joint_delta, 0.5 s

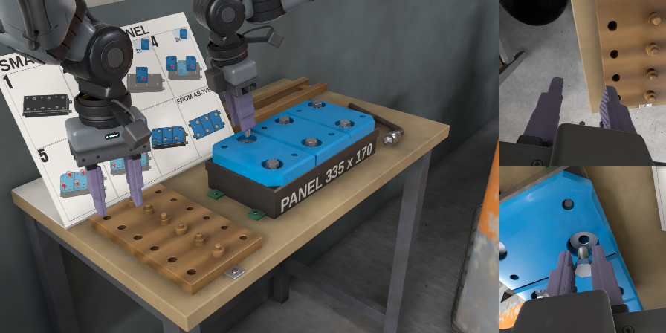R joints 3 4 -52 80 -17 -89 -7, 266 -4 106, -5 -19 -98, 97 -26 0, 20. L joints -20 48 -25 105 -48 -50 66, 205 315 112, 0 0 -100, -34 -94 0, 40. Torso joints 727. Base. Camera -362 656 511, 60 -64 -48, -74 -68 -1

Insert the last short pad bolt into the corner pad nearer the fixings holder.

R509506484488507523509480 B500500500
